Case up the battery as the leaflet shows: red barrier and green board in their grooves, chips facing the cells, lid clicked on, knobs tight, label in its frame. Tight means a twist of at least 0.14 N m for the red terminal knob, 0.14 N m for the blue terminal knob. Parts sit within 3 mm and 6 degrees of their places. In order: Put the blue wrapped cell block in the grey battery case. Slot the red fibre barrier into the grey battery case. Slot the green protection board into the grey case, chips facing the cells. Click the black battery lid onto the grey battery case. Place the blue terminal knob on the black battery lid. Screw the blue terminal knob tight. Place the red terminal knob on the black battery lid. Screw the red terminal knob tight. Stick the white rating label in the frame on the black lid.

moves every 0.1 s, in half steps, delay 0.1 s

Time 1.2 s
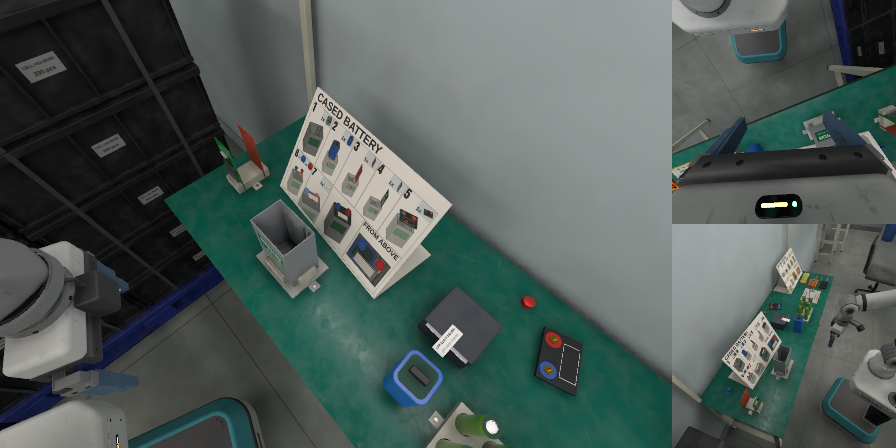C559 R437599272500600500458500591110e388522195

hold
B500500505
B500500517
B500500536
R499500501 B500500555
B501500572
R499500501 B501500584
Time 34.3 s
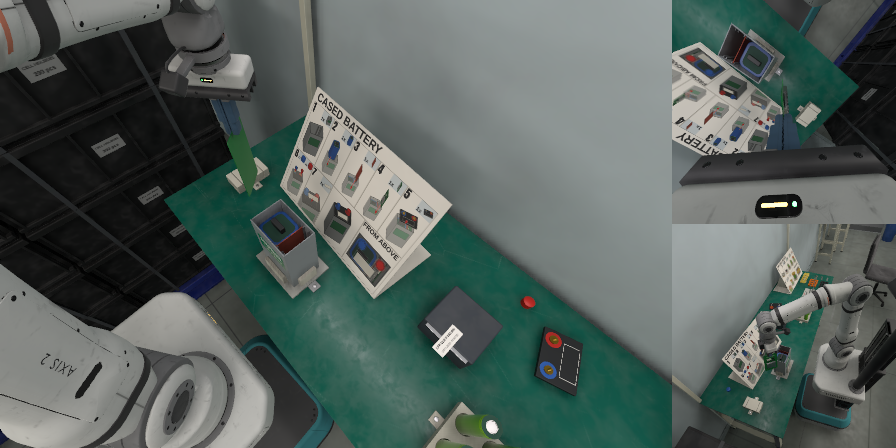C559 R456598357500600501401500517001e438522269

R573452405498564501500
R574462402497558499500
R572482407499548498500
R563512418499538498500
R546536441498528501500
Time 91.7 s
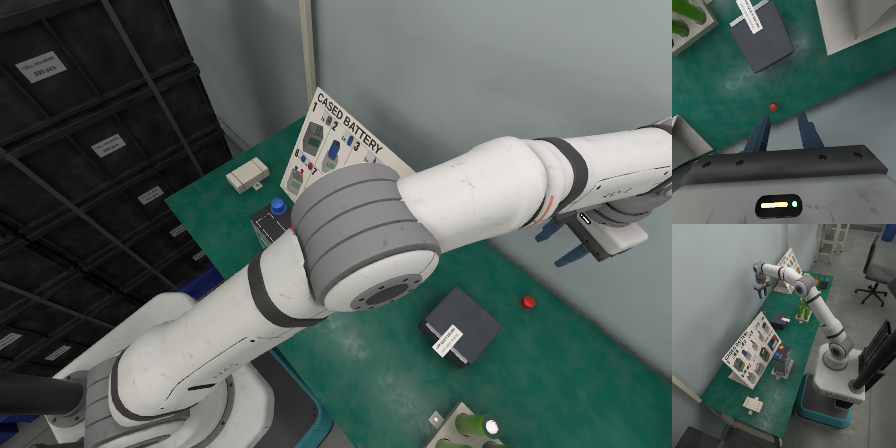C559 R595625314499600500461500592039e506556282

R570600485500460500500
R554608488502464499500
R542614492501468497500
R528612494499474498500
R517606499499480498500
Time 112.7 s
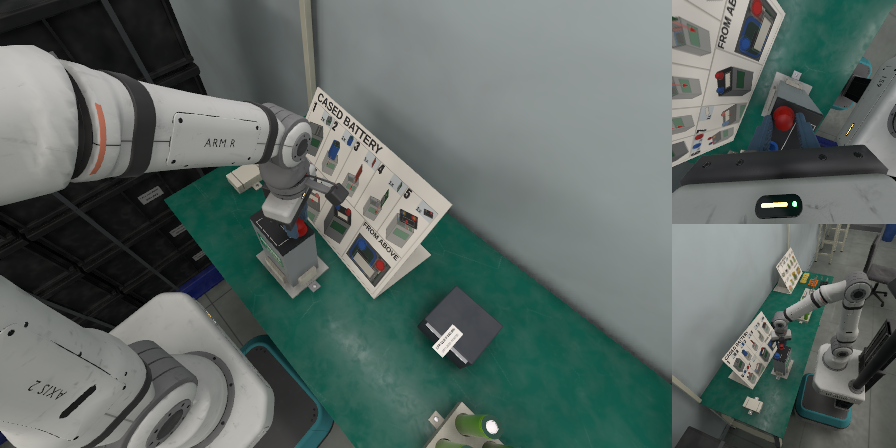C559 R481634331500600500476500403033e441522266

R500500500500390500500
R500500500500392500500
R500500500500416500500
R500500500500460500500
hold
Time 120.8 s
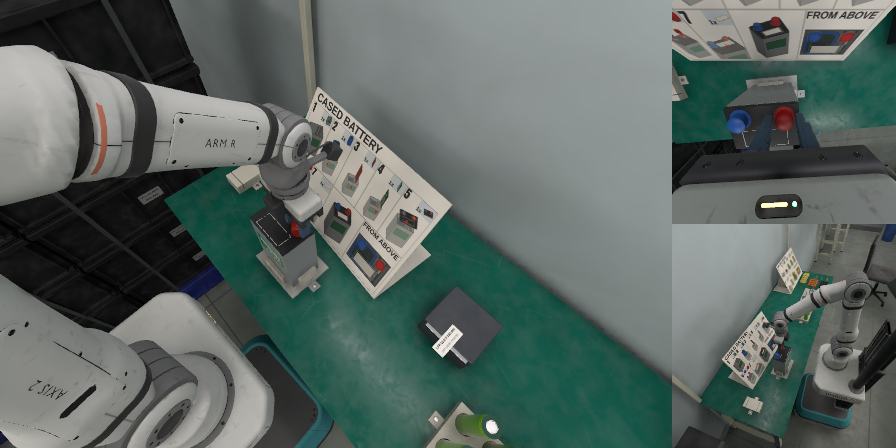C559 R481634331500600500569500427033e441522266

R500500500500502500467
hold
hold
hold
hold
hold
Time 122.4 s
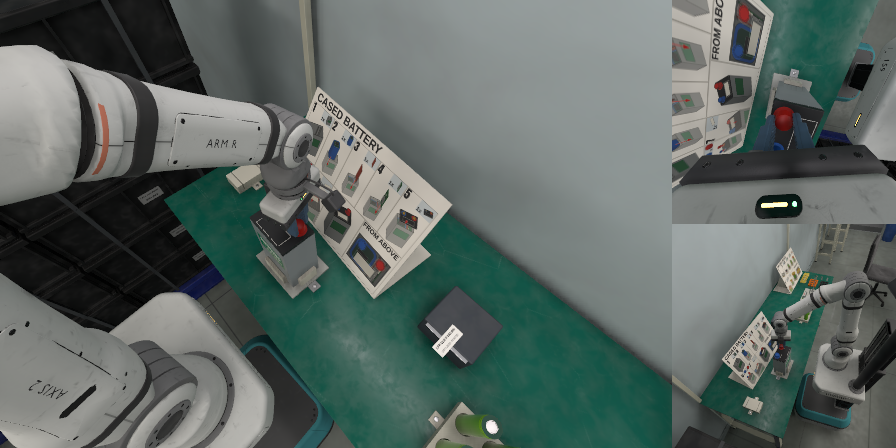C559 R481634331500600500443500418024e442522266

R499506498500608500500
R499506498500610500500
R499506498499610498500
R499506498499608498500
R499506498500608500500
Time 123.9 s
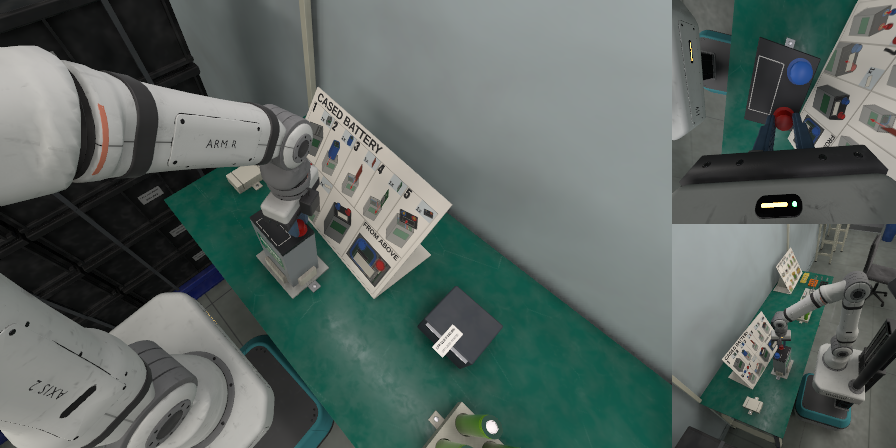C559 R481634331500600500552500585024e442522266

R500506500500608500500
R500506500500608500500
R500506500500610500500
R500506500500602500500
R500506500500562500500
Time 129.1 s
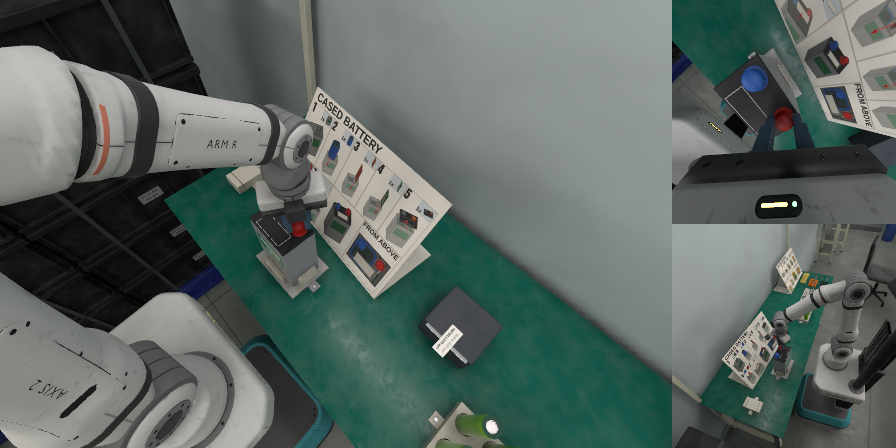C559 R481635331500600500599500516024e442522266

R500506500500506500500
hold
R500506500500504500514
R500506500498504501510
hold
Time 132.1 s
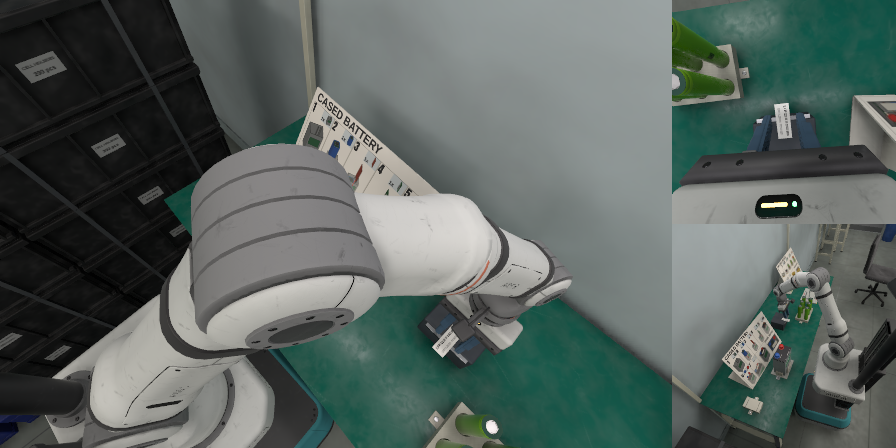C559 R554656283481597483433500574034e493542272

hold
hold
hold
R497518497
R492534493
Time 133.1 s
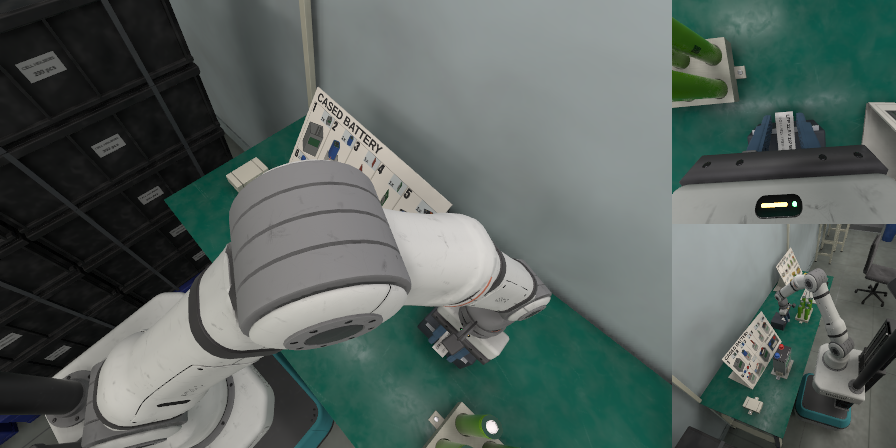C559 R553665281481597482432500573034e498545273

hold
R501500502500500500497
hold
hold
R499500498500500500497
hold
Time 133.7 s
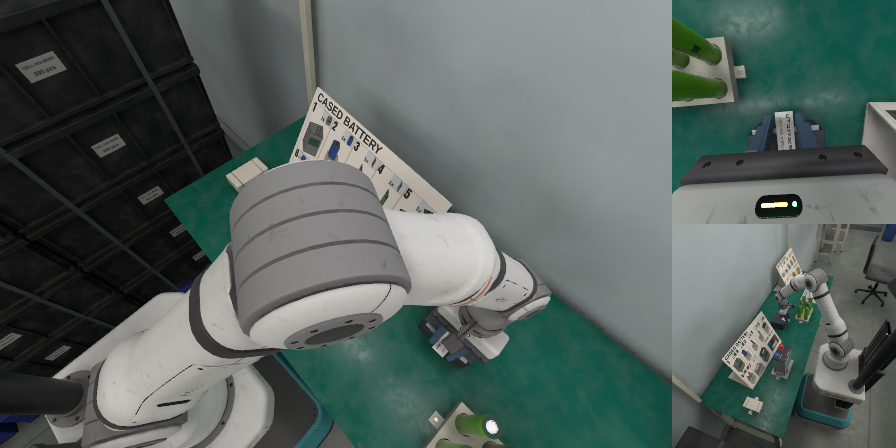C559 R553665281481597482432500573028e498545273

R500498500500500500497
hold
R500498500500500500497
R500500500
hold
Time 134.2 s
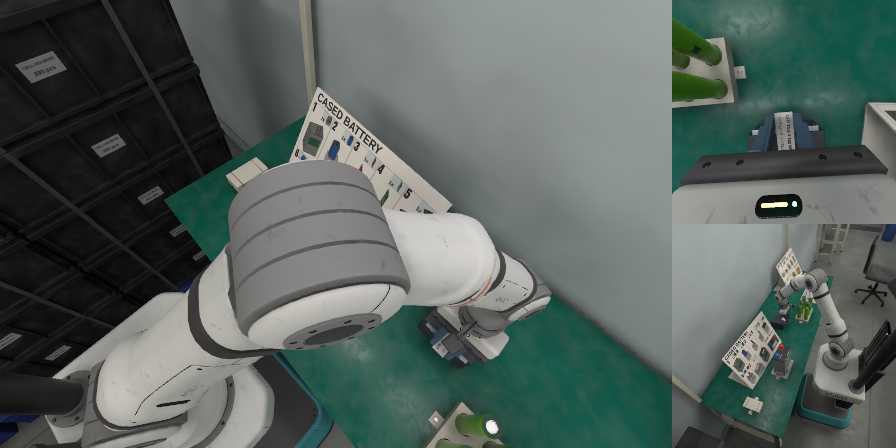C559 R552665281481597482432500573025e498545273

R498490501
R495474503500502500500
R475456514501508497500
R450444530500518496500
R426440545500530496500
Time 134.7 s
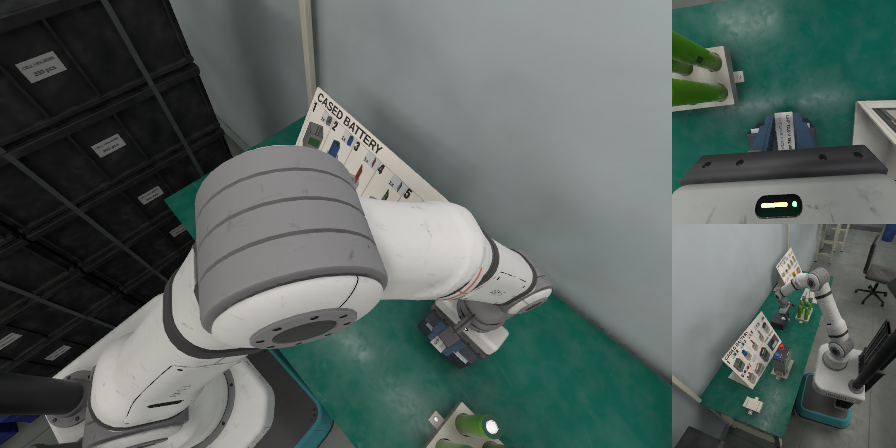C559 R549658283481597484436501576025e494542272

R411442556502540495500
R402444560504548494500
R398446560504554494500
R396448561503560497500
R397450563504566498500
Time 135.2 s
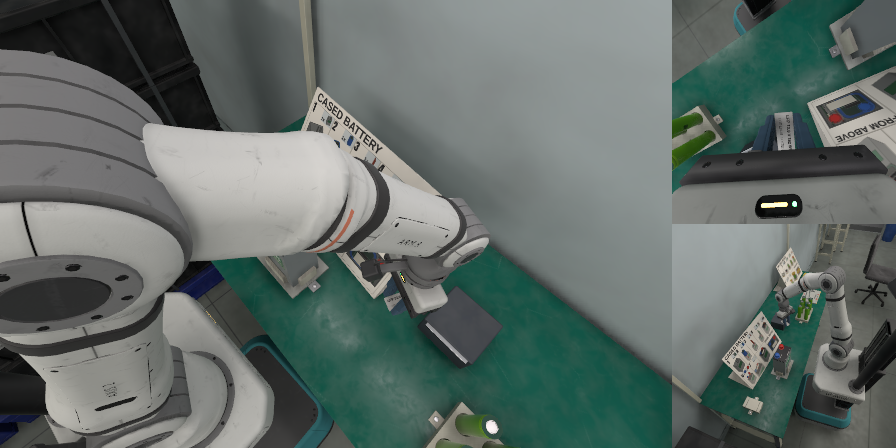C559 R524643298483598493473502596025e470529271

R398452565504568500500
R398454565505568502500
R396456566504566505500
R395458564505564506500
R393460565505560506500
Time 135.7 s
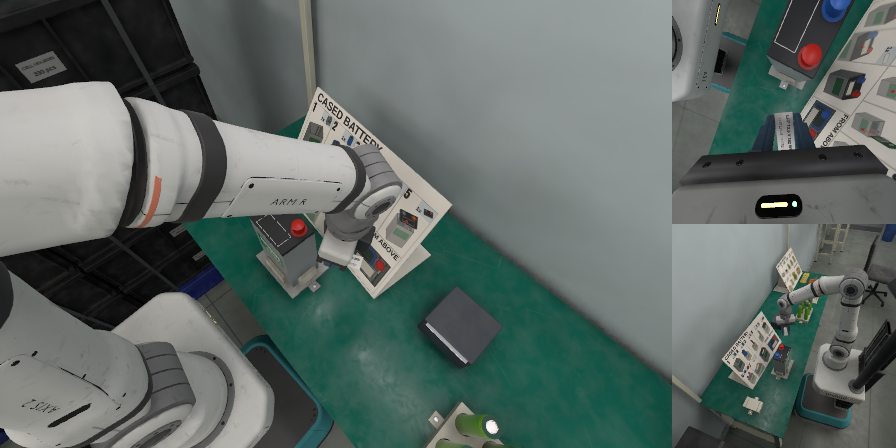C559 R495630316483598507535499594025e447522264

R394464566505554506500
R398476565503546507500
R404492560503536507500
R426512545503526505500
R459532526503516505500
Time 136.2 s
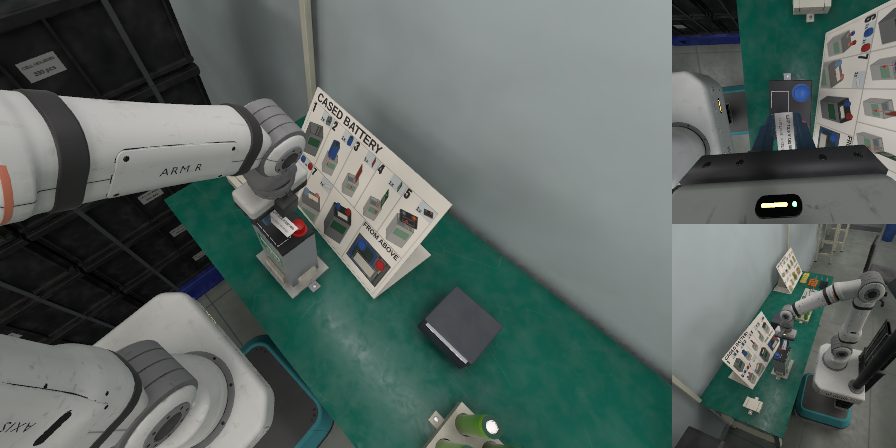C559 R468625332484597517571499571025e434521255

R485534511
hold
hold
hold
R500512500500502500500
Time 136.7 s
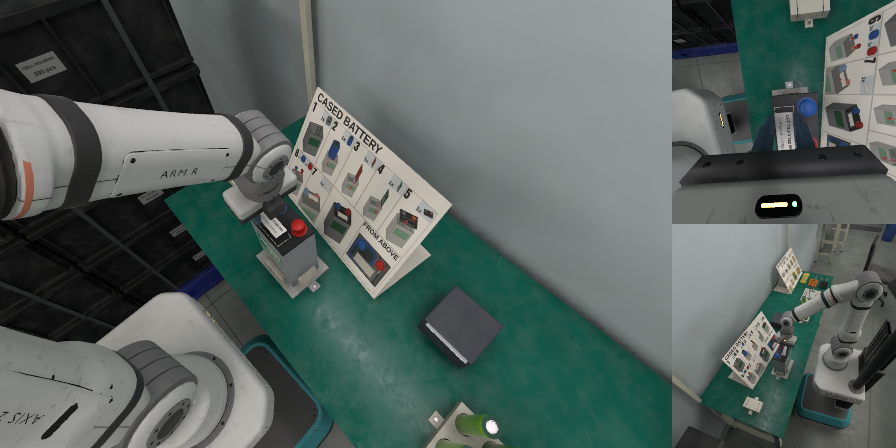C559 R465630334483597519574500567025e436521257

R498526501
R498530501
R500526500
R500516500
hold
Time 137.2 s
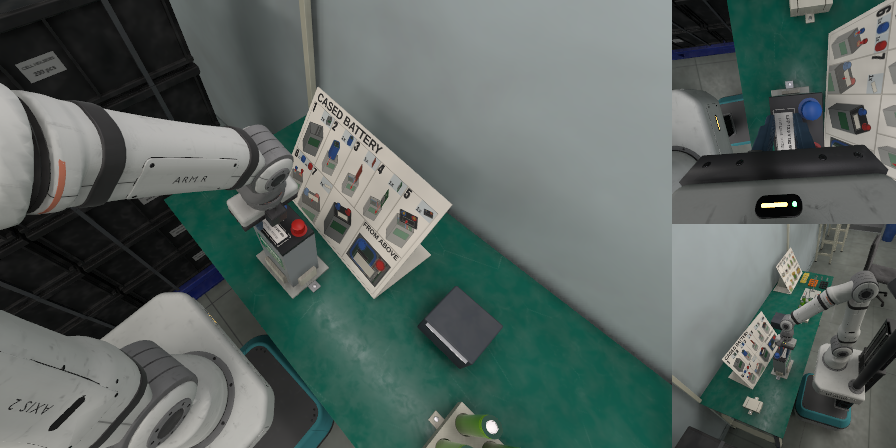C559 R465636334483597519575500567025e438522260

hold
hold
R500498500500500500503
hold
R500496500
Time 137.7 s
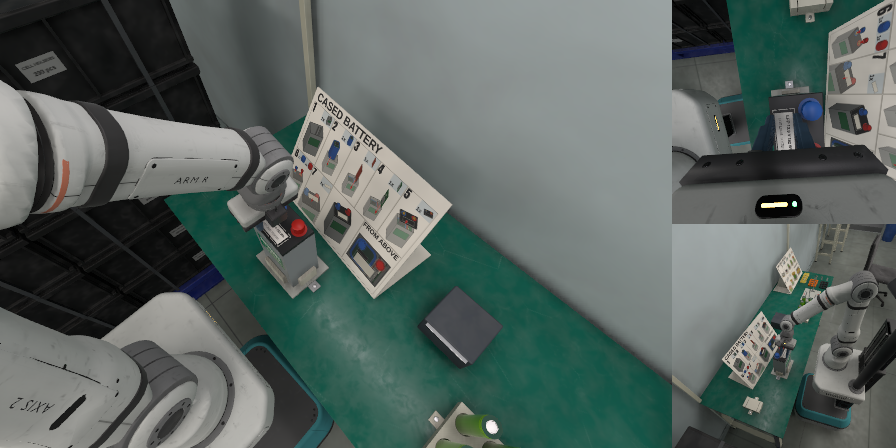C559 R465636334483597519575500567027e438522261

R501488497
R503486497
hold
hold
R500500500
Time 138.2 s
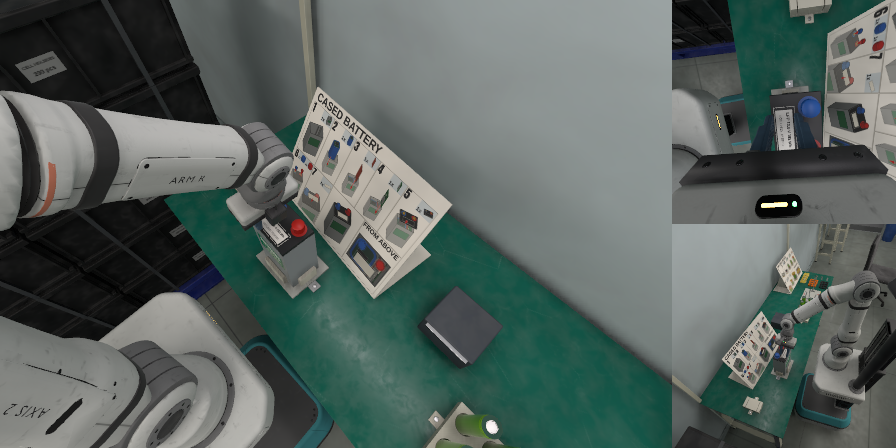C559 R465634334483597519575500567028e437521259

hold
R500498500500500500471
hold
R500500500
hold
hold
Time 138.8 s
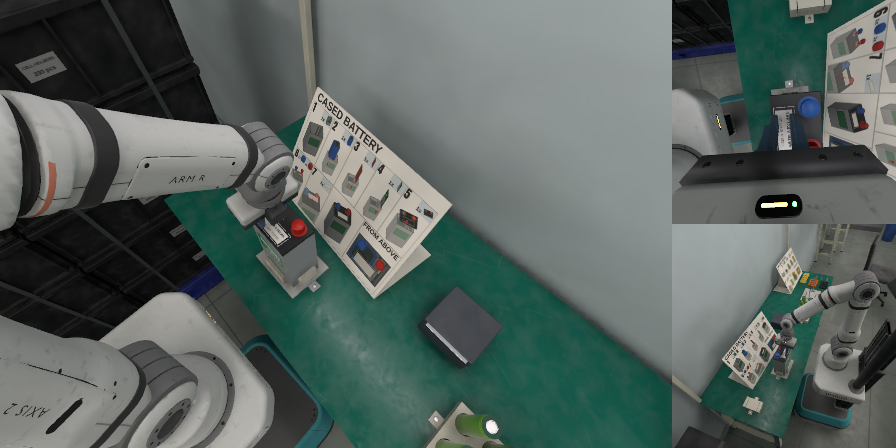C559 R465634334483597519575500567011e437521259

hold
hold
hold
R495502504
R489506514
R487510515
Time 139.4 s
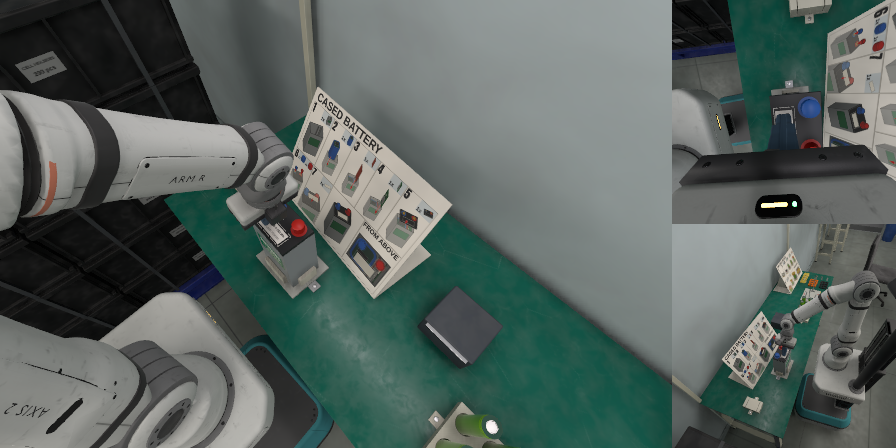C559 R465634334483597519575500567000e437521259

R492516510
R501514497
R510506489
R519506478
R526506470
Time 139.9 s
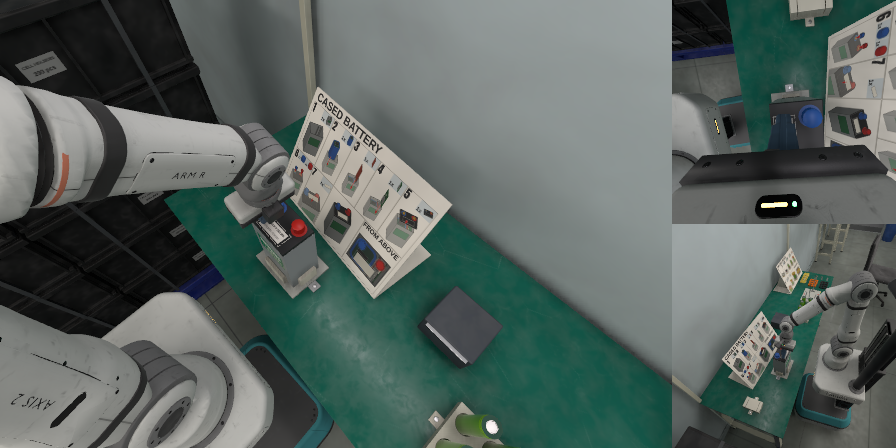C559 R463636336483597519575500567000e438522261

R528506470
R528506470
R526500470
R522490477
R515476484
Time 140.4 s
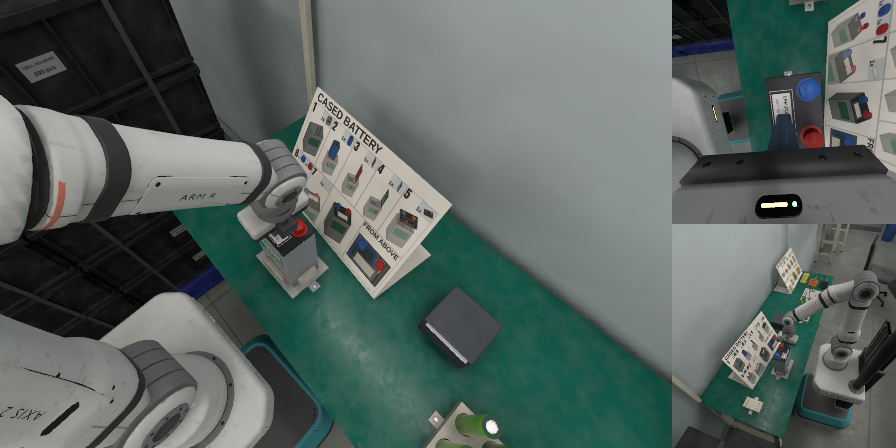C559 R470636328482597519575500567000e437521259

R509464491
R506470493
hold
R500496500
hold
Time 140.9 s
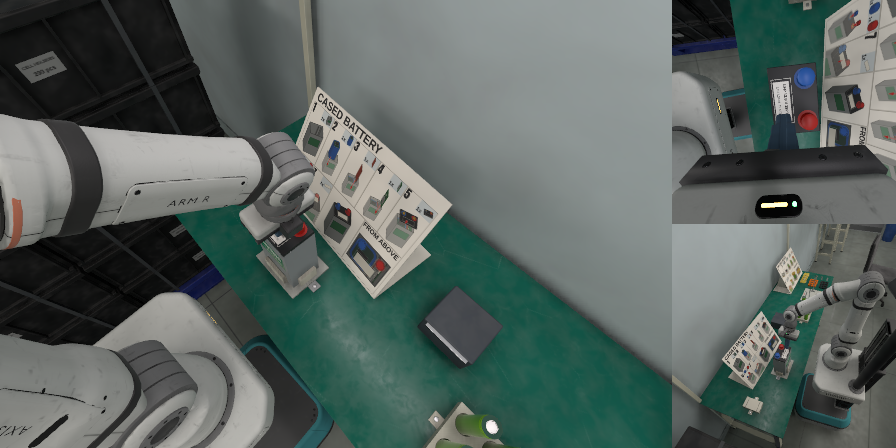C559 R473630326483597519575500567000e434521255

hold
R503480497500500500540
R507458492500500500540
R512440488500500500540
R514430487500500500540
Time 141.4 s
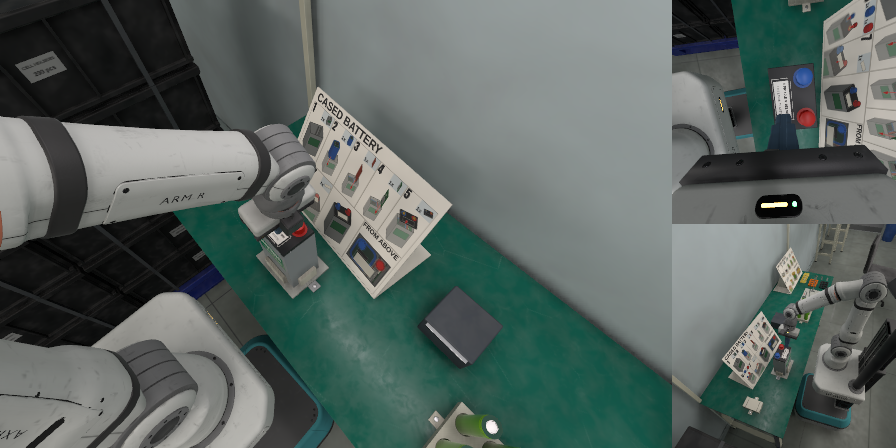C559 R473625325483597519575500567002e432522252

R510438489500500500540
R507456490500500500540
R505478496500500500540
R502494499500500500540
R500500500500500500533
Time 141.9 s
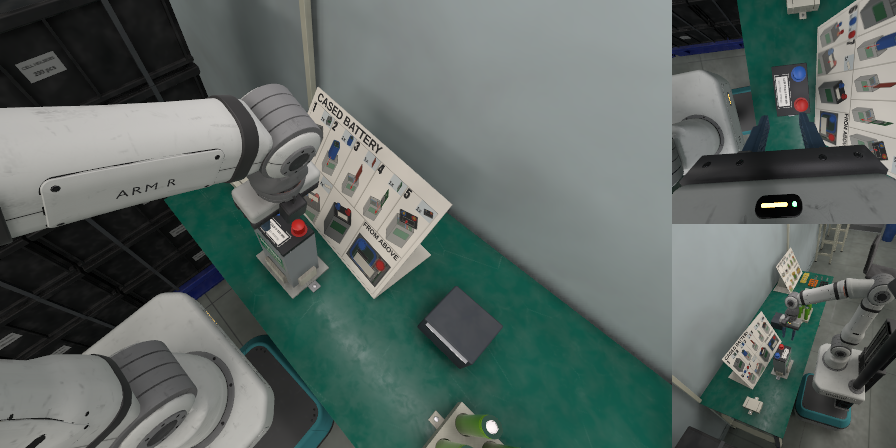C559 R476612322483597520575500567047e427522247

hold
hold
hold
hold
hold
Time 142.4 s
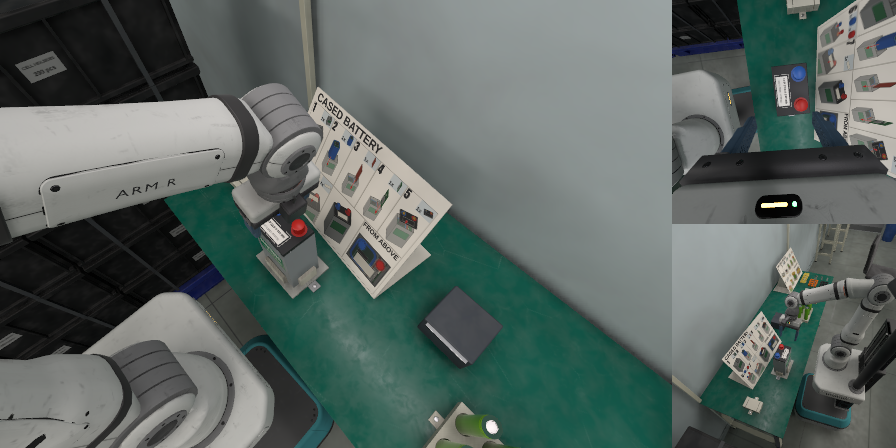C559 R476612322483597520575500567080e427522247

hold
hold
hold
hold
hold
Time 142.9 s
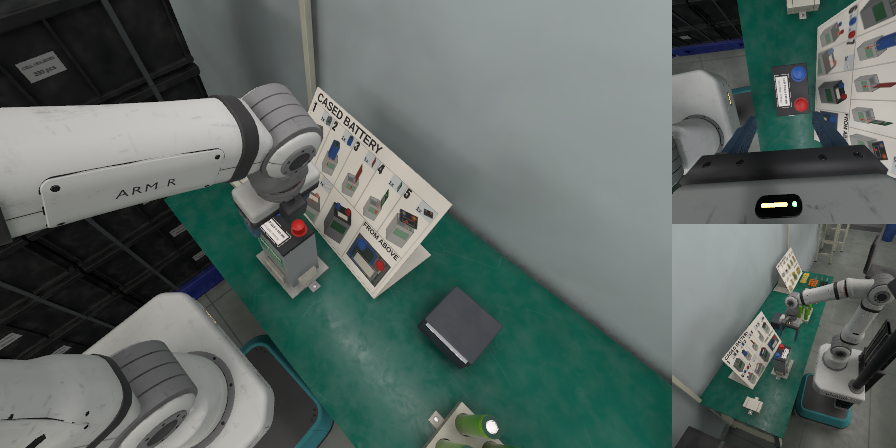C559 R476612322483597520575500567080e427522247

hold
hold
hold
hold
hold
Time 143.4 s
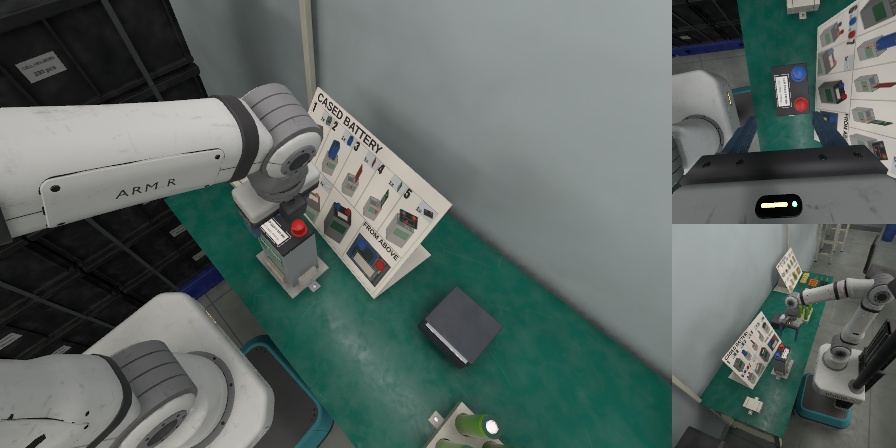C559 R476612322483597520575500567080e427522247

done
